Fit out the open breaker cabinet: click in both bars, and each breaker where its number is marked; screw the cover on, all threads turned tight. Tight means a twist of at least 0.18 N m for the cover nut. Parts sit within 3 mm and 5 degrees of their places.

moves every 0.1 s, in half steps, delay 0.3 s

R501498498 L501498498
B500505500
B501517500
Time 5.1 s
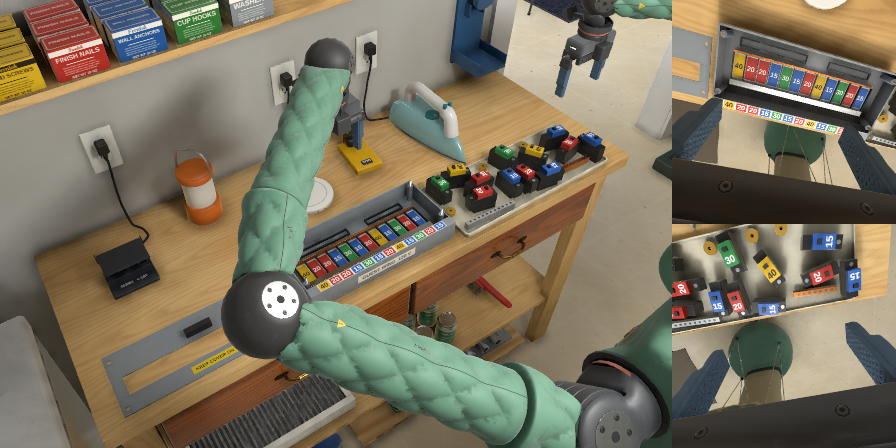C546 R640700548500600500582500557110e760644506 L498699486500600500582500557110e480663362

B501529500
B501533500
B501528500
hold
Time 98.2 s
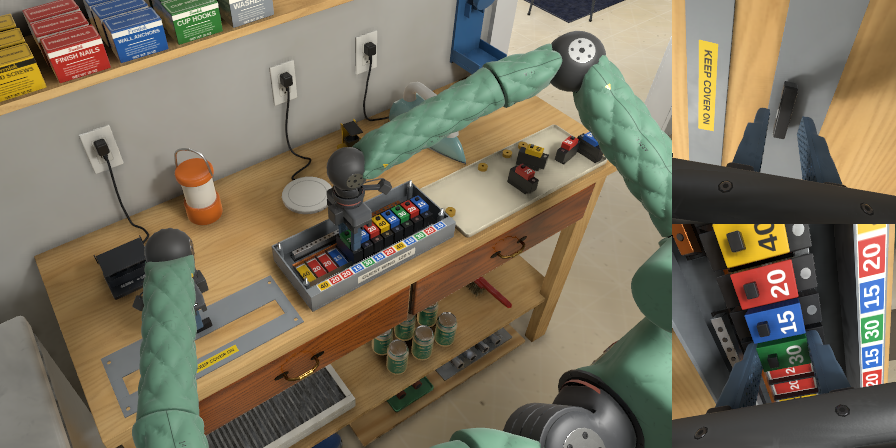C546 R505756480500600500554500416050e622663514 L424759428500600500446500584028e459705306

R506472500
R509448502500504500507
R536436516500518500500e528470496
R569440534500536500500
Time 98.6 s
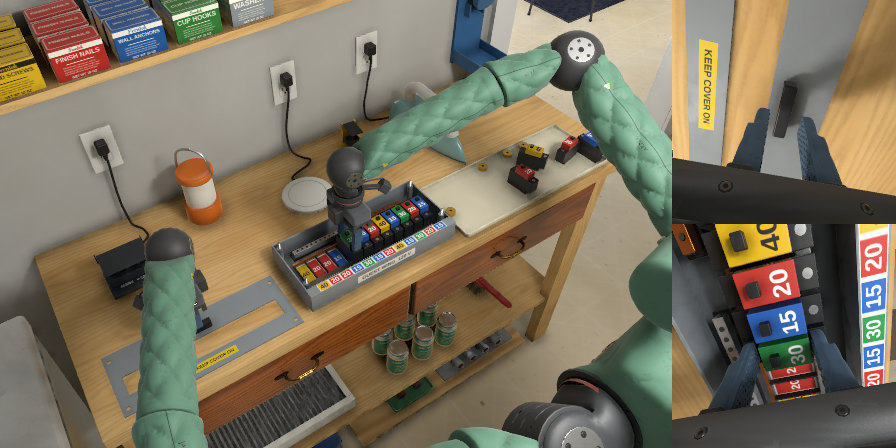C546 R506756480500600500554500416049e623662514 L424759428500600500446500584028e459705306

R598460550500550500500
R616484559500560500500e591466519
R618498561500564500500e592468514
R619498563500566500500e595472511
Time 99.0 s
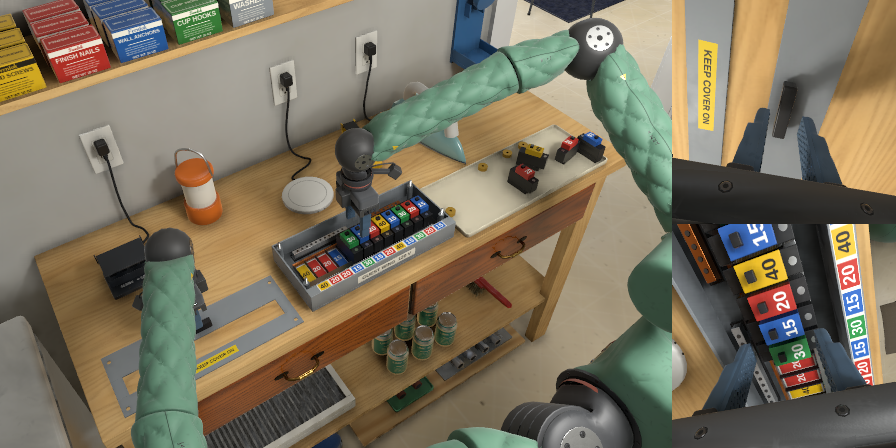C546 R515744485500600500538500407056e638652515 L424759428500600500446500584028e459705306

R618498559500564500500e595478509
R620498560499564498500e597478504
R621498562499564498500
R618498561500562500500e604522527
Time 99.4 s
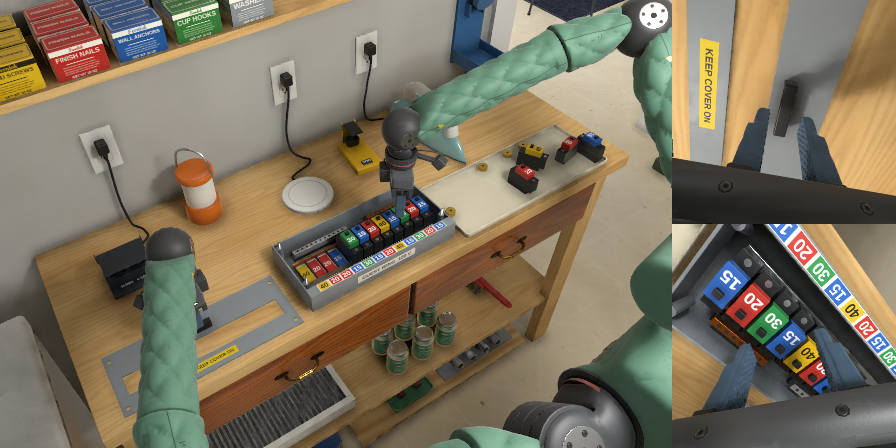C546 R540744498499600500492500400056e662644517 L424759428500600500446500584028e459705306

R621498564500564500500e621554548
R621500564499564498500e614546533
R619500563499564498500e602520505
R618498561501564498500e600506491
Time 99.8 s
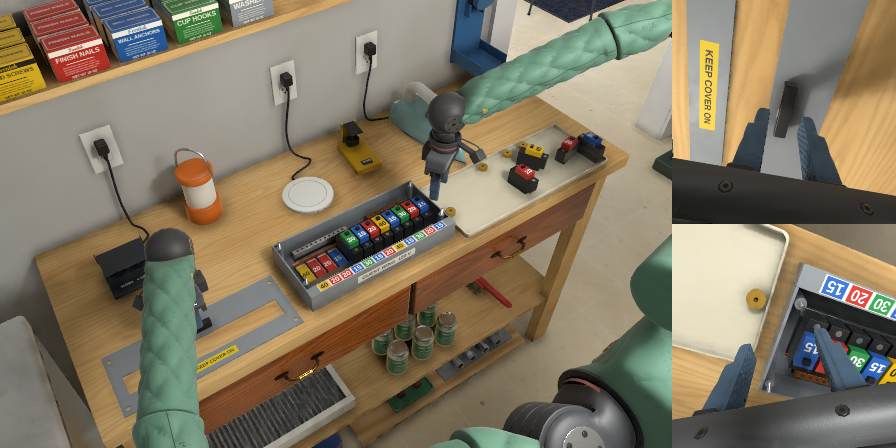C546 R565743512499600500447499415056e689647522 L424759428500600500446500584028e459705306

R616498559502562499500e596508486
R618500561502562499500e595512482
R621504564499564498500e597518482
R621504562499564498500e590522479
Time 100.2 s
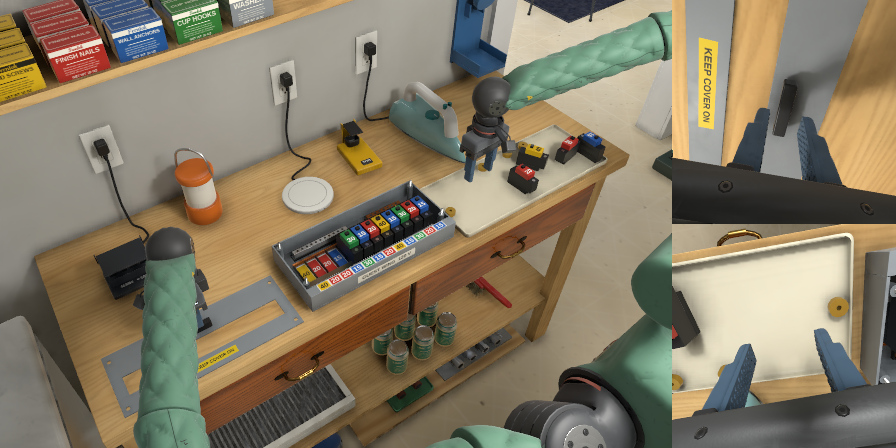C546 R590744525500600500414499449056e714649520 L424759428500600500446500584028e459705306

R621504564499564498500
R621502564502564499500e598554487
R621502564502564499500e603584496
R621504564499564498500e602600499
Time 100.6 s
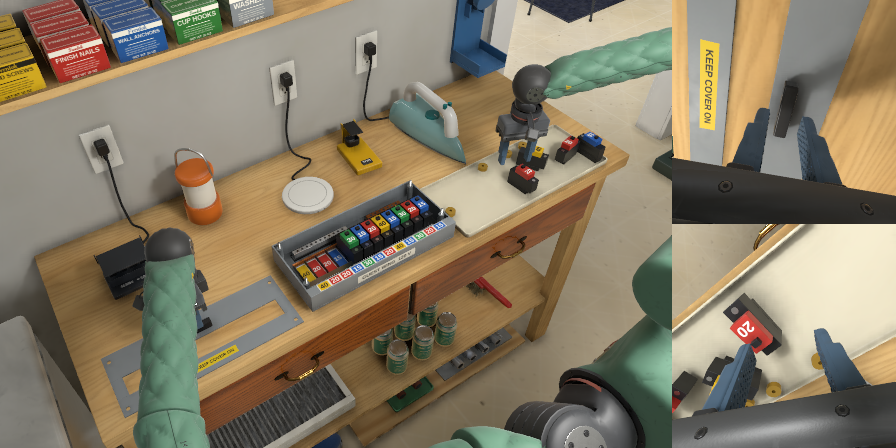C546 R615745539500600500400500494056e738655515 L424759428500600500446500584028e459705306

R617504563499564498500e591604496
R612502561501562498500e581606492
R611502559501560498500e575624494
R611502557500558500500e567632493
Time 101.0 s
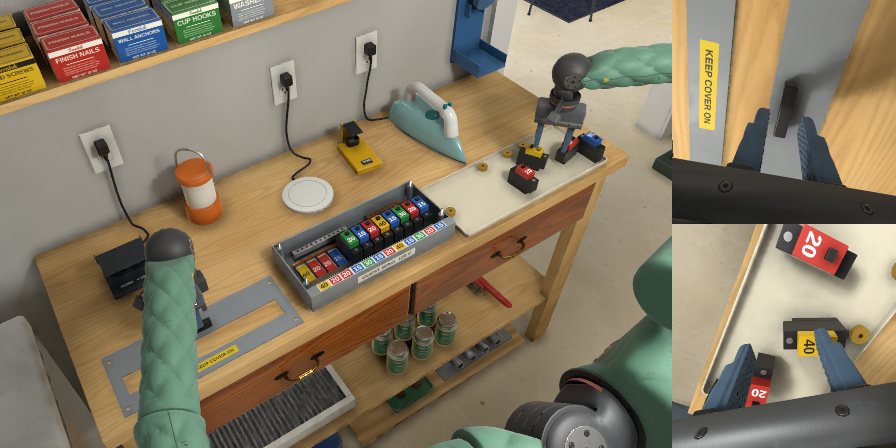C546 R640746552499600499409500541056e763676512 L424759428500600500446500584028e459705306

R594504549500548500500e550610491
R567502534501534498500e522570498
R537498518501520498500e505534503
hold
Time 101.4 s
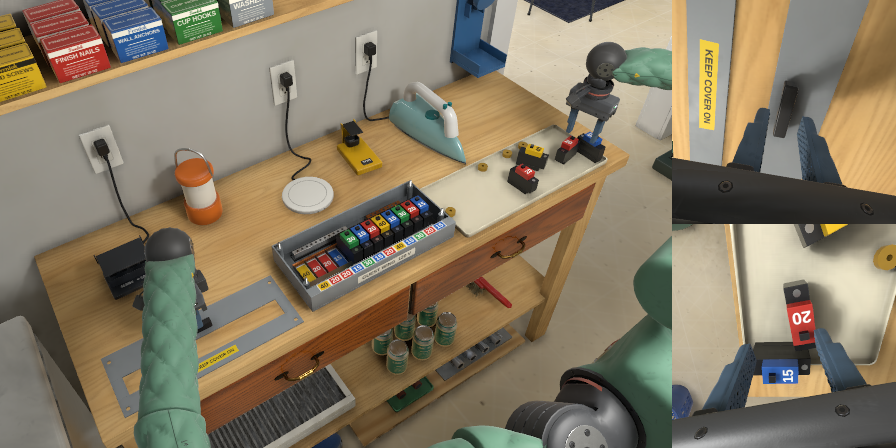C546 R663748565499600500435500576056e779703509 L424759428500600500446500584028e459705306

hold
hold
hold
hold
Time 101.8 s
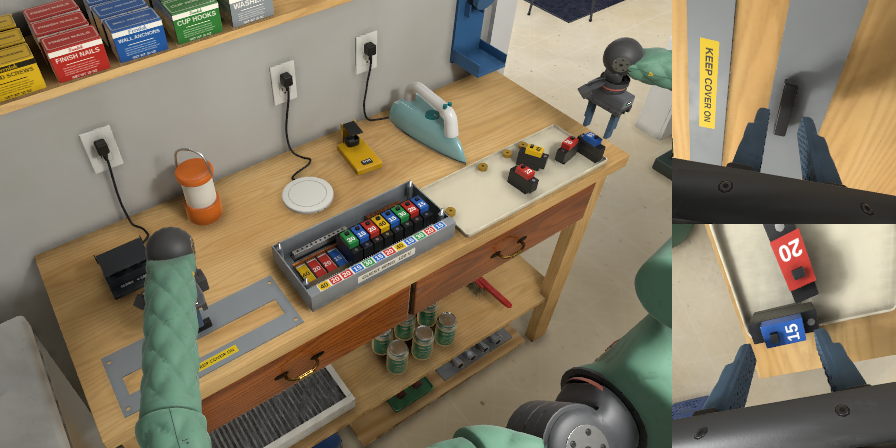C546 R670748568500600500444500583056e781709509 L424759428500600500446500584028e459705306

hold
R499496498
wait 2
R501498498
hold
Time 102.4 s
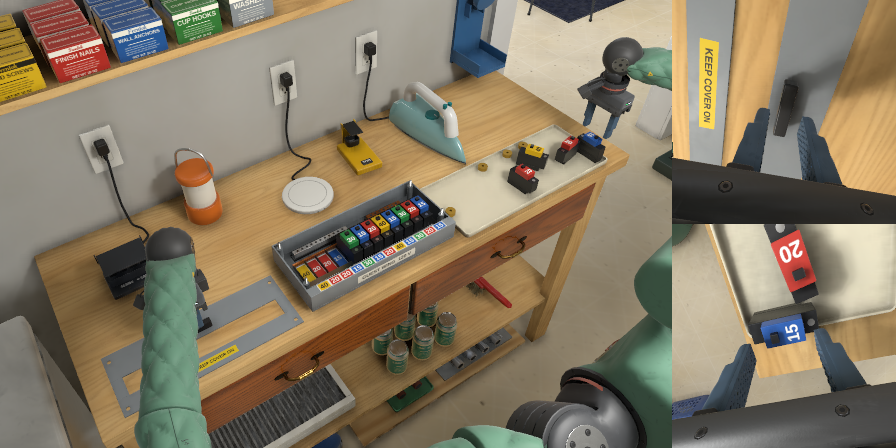C546 R670748568500600500444500583056e781708509 L424759428500600500446500584028e459705306

R501506498
R499526498e494508508
R499538498e493518511
R501538498e491518511
R501526498500500500476e494512508
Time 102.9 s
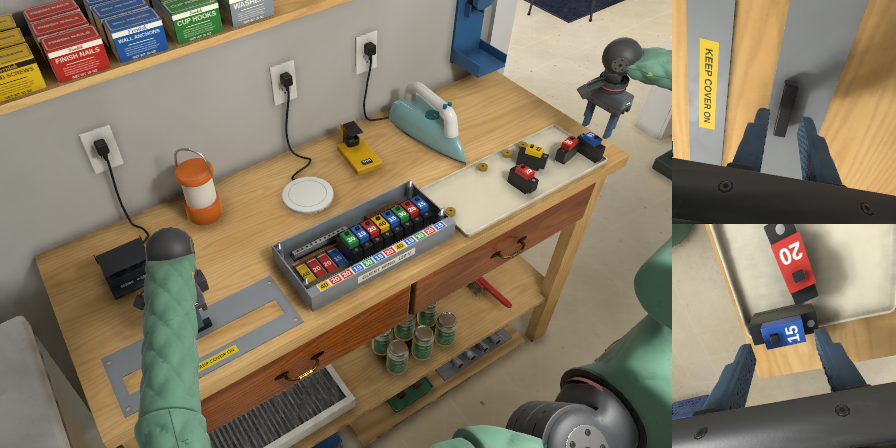C546 R669749568500600500444500583056e781710509 L424759428500600500446500584028e459705306

R501510498e490504509
hold
hold
R501488498
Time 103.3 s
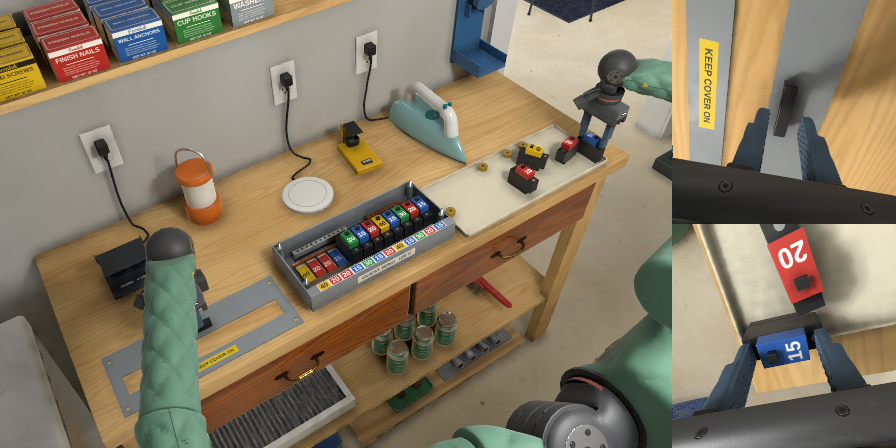C546 R669756568500600500444500583046e781714509 L424759428500600500446500584028e459705306

R501464498
R502434499
R501406498
R485398490500490500500e474452516
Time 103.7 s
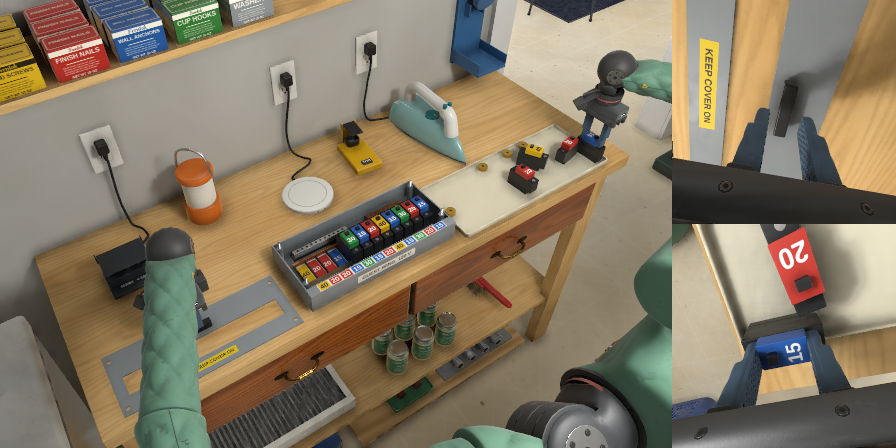C546 R669755568500600500444500583041e781713509 L424759428500600500446500584028e459705306

R450414471500472500500
R415440454499456498500
R392472440499446498500
R385492436500440500500e425438543
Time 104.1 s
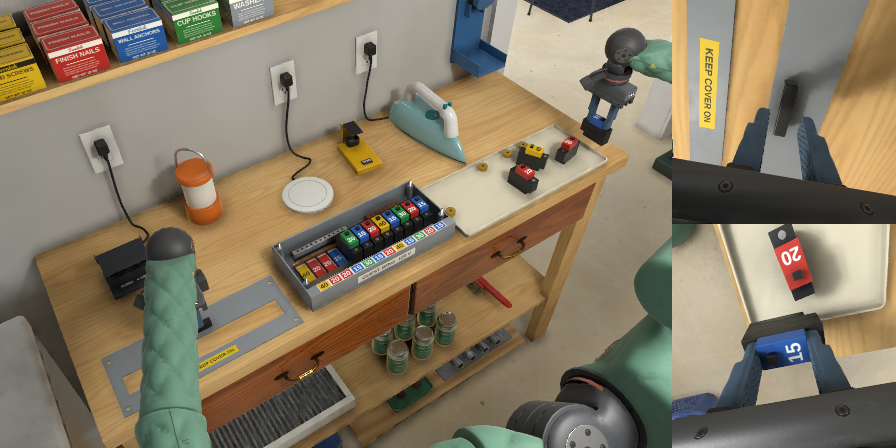C546 R667737567499600500440500580041e777705512 L424759428500600500446500584028e459705306

R384498434501438502500e418436541
R382496433501436502500e409440544
R382496433499436502500e399444545
R384498434498438501500e394452544
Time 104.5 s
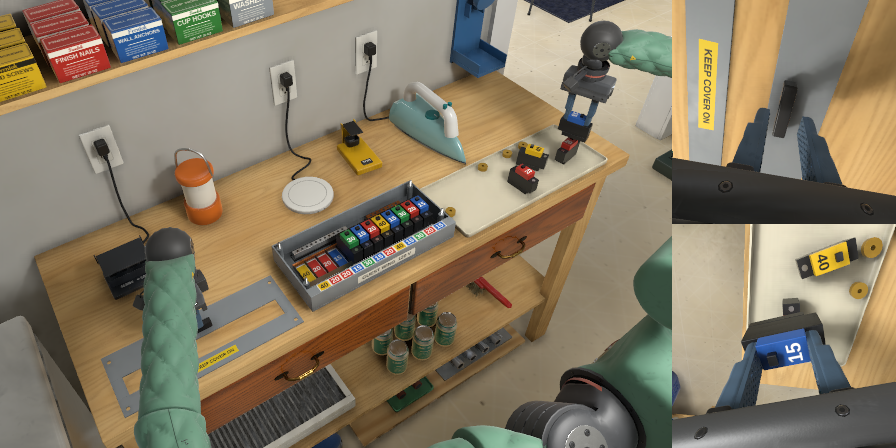C546 R644732554501600500413501549041e762692520 L424759428500600500446500584028e459705306

R382498435501438502500e387452540
R380500433501436502500e380458538
R382496435499436502500e377464535
R382498435499436502500e370470533
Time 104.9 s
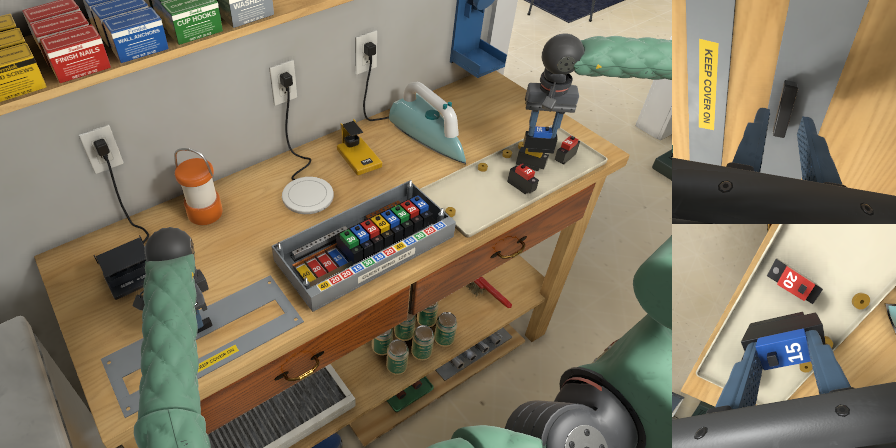C546 R618732540501600500400501504041e741681528 L424759428500600500446500584028e459705306

R385498436501438502500e369476529
R382498435501438502500e363482524
R381496435501436502500e360488519
R385496436500438500500e362494514
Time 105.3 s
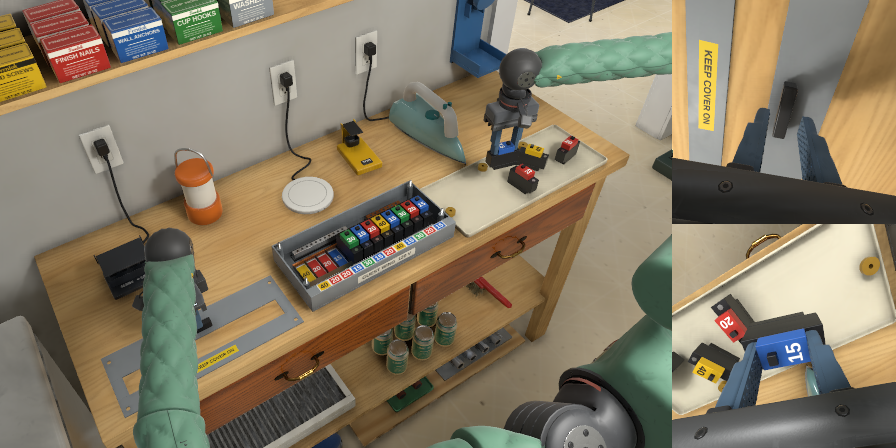C546 R593732526500600500409500459041e716673534 L424759428500600500446500584028e459705306

R385496436498438501500e359498509
R385496436499438502500e359504502
R385496436501438502500e359510496
R385498436501438502500e357516490
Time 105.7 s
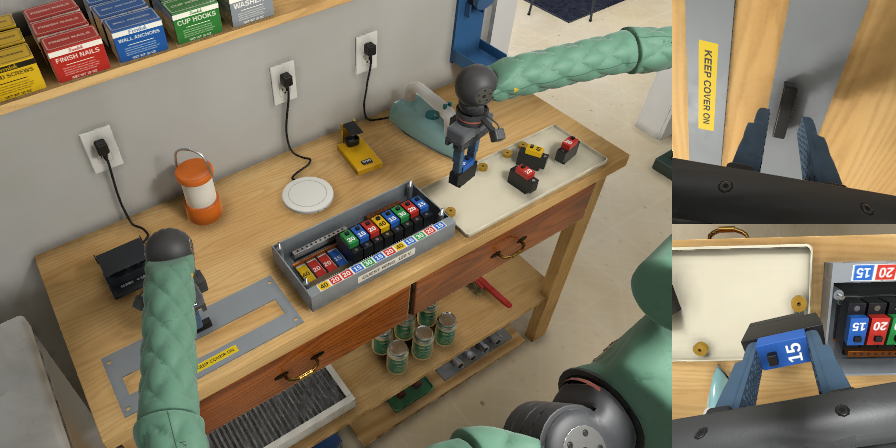C546 R567732512501600500438501422041e687670537 L424759428500600500446500584028e459705306

R385496436501438502500e359518483
R386496438501438502500e360520477
R382496435501436502500e357524469
R383496437501438502500e361526462
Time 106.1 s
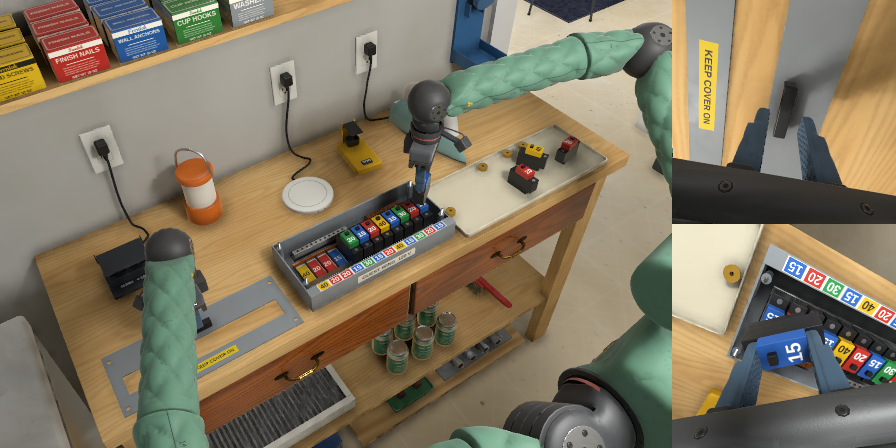C546 R541732498501600500479500402041e660672534 L424759428500600500446500584028e459705306

R383498437500438500500e362532456
R392508440500442500500e372538455
R415532452501454502500e397544464
R443556471499468502500e427550478
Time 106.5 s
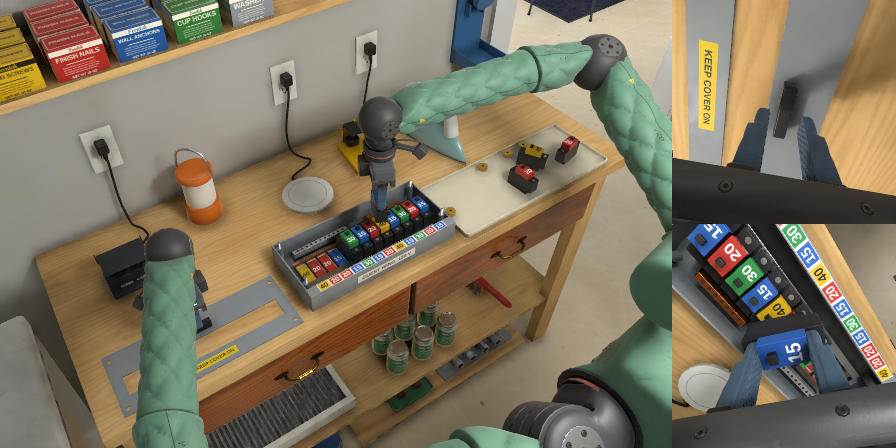C546 R516732485501600500526500403041e632675526 L424759428500600500446500584028e459705306

R476572488
R498574501501496502500
R507562502
R504542501
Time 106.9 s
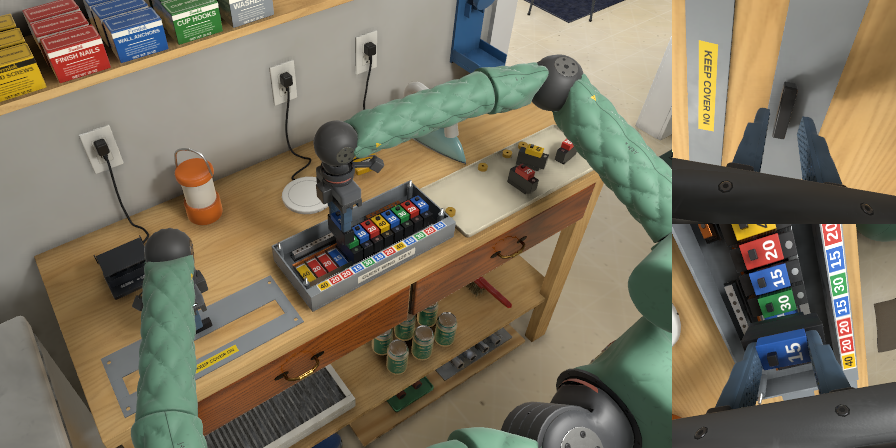C546 R499741475501600500554499416041e617683522 L424759428500600500446500584028e459705306

R502516499
hold
hold
hold
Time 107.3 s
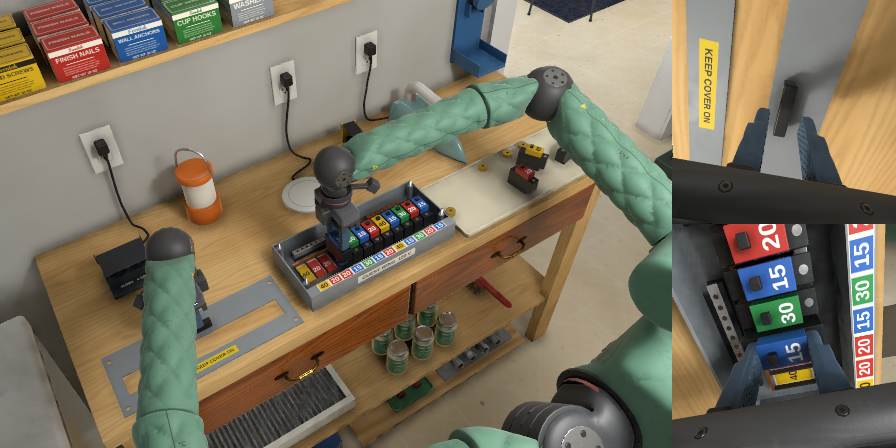C546 R499753475500600500555500416041e616688523 L424759428500600500446500584028e459705306

hold
hold
R506496500
hold
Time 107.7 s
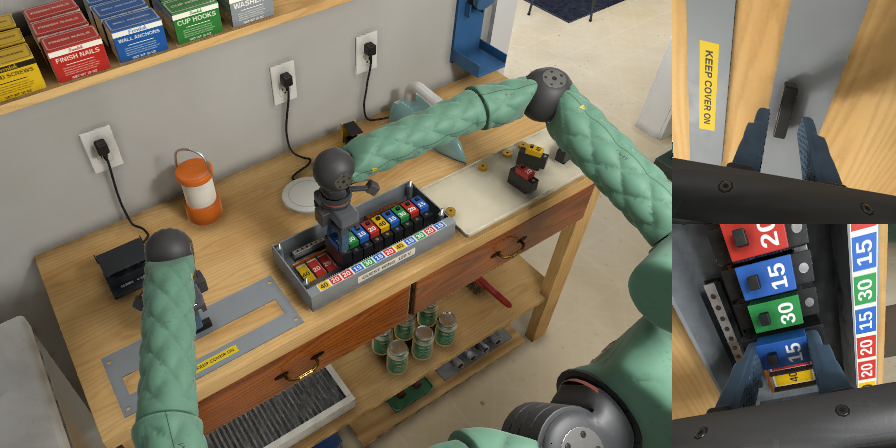C546 R499753476500600500554500416041e617688523 L424759428500600500446500584028e459705306

hold
hold
R502498499
R502502499
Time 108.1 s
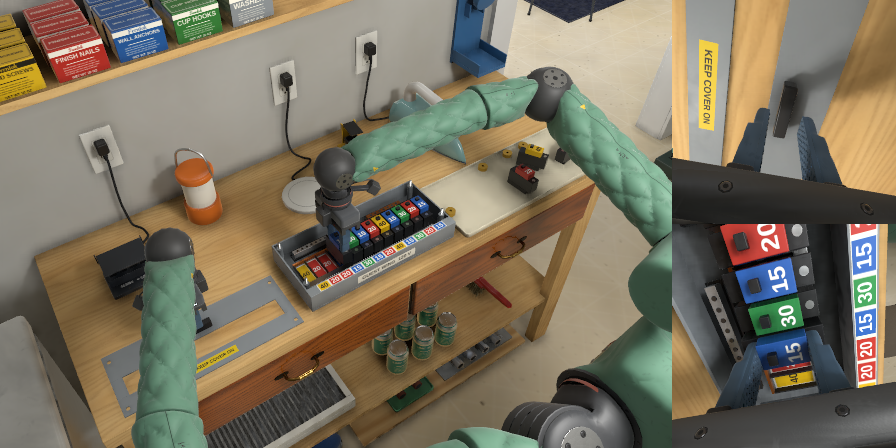C546 R499753476500600500554500416041e617688524 L424759428500600500446500584028e459705306

R504510499
R504516499
R502518499
R502518499
R504520501
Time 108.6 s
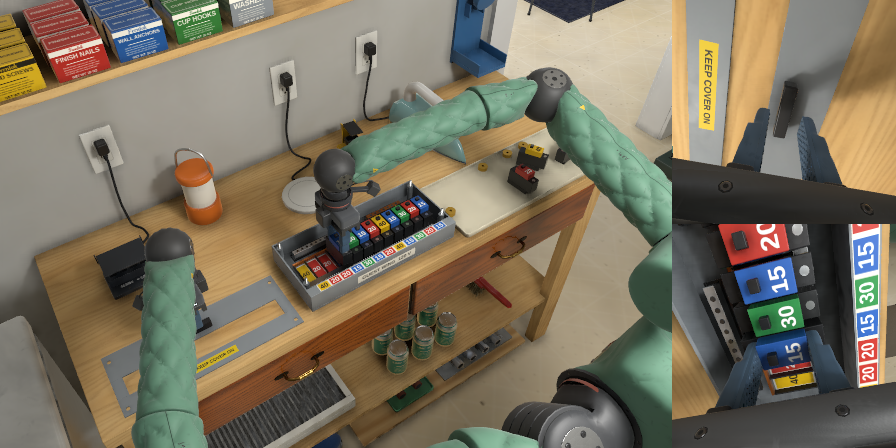C546 R499755476500600500554500416041e617690524 L424759428500600500446500584028e459705306

R504526501
hold
hold
R504512501
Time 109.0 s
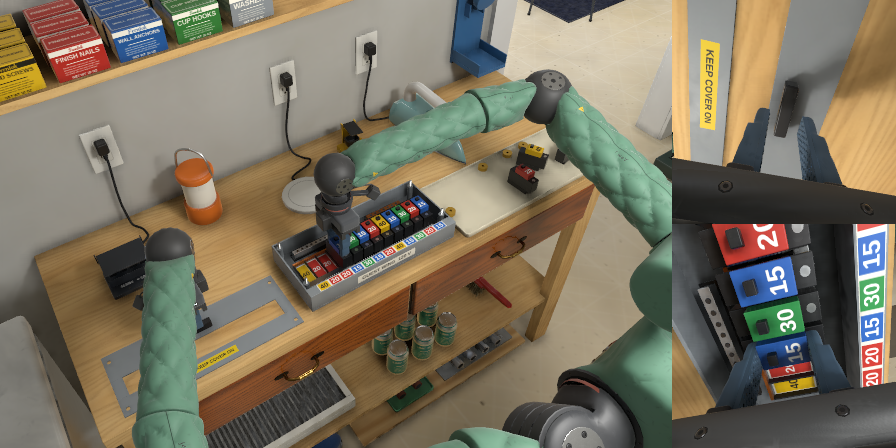C546 R499756475500600500554500416041e616690524 L424759428500600500446500584028e459705306

R504500499500500500510
R504498499500500500508
hold
hold
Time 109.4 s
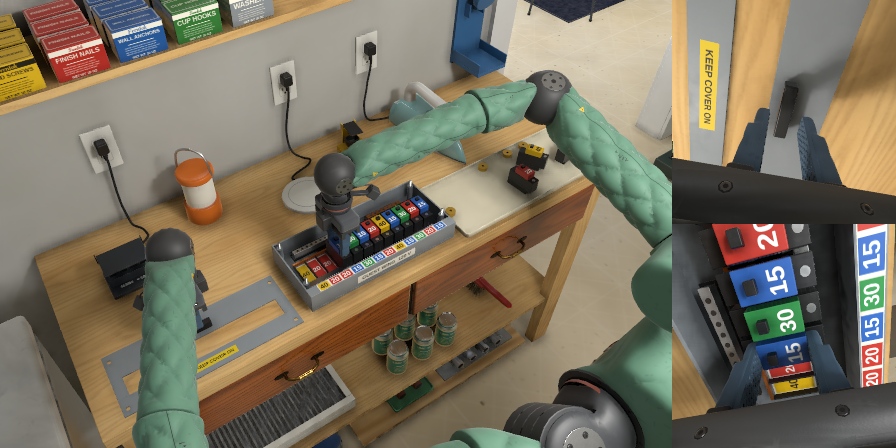C546 R499756475500600500554500416041e616690524 L424759428500600500446500584028e459705306

R504492499
R504472499
R509448502500500500507
R538436516
